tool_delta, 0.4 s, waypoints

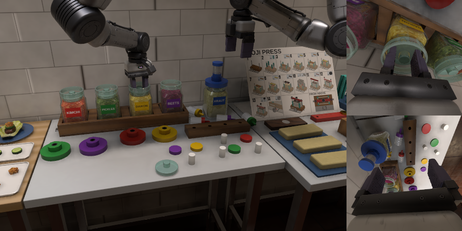R 228 216 965, 0 100 -1, 31 -1 -95, 94. L -131 366 1005, 0 100 0, -92 0 -40, 34. Base. Camera 515, 0 44 90, 100 0 0

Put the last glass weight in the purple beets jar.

L545503464500500500500 B500500500
